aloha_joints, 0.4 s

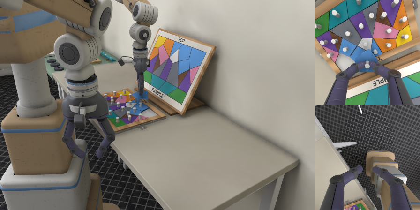R joints 96 60 -122 136 -68 -17 -19, 237 -343 155, 0 0 -100, -100 0 0, 23, tips 0 -20 146, 0 20 146. L joints 73 20 -101 88 -73 -16 72, 356 175 74, 0 1 -100, -9 100 1, 6, tips 0 11 146, 0 -11 146. Torso joints 642. Base. Camera 343 -848 528, 7 89 -45, 100 -7 2
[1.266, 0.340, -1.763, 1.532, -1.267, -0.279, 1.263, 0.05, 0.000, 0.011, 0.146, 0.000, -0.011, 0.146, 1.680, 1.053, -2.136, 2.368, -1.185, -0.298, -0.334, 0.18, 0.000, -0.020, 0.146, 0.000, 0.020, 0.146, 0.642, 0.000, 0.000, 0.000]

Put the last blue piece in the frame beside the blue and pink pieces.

[1.263, 0.159, -1.763, 1.319, -1.259, -0.240, 1.548, 0.00, 0.000, 0.008, 0.145, 0.000, -0.007, 0.145, 1.677, 1.052, -2.137, 2.366, -1.183, -0.301, -0.336, 0.18, 0.000, -0.020, 0.146, 0.000, 0.020, 0.146, 0.643, 0.000, 0.000, 0.000]
